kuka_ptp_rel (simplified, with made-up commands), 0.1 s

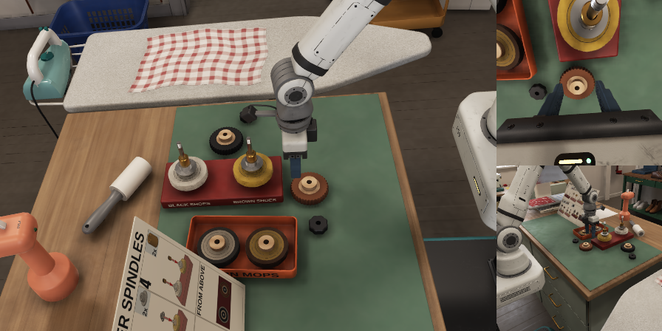R joints -8 30 113 -1 38 8, 544 62 107, 0 -1 -100, 1 -100 1, 52. Torso joints 600. Base. Camera 542 739 903, 10 -64 -76, -99 -3 -10

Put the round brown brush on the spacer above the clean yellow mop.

PTP_REL {A1 -0.38, A2 -0.16, A3 1.80, A4 -0.03, A5 -1.65, A6 0.42}
